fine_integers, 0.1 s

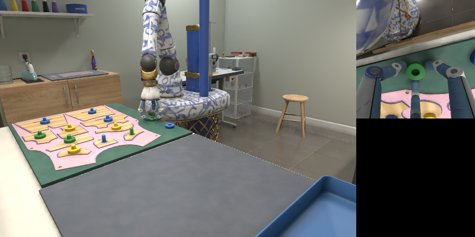R 295 154 30, -1 0 -100, 71 71 -1, 44, tips 0 -30 146, 26 15 147, -26 14 147. Base. Camera 910 1082 386, -61 -73 -32, -76 65 -3
29530,15390,2965,-11978,-28990,107,4390,0,-2995,14625,2614,1522,14653,-2586,1450,14666,0,0,0

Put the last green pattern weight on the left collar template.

29533,15399,2943,-11989,-28998,86,3545,0,-2595,14625,2214,1222,14653,-2086,1250,14666,4,-9,-1
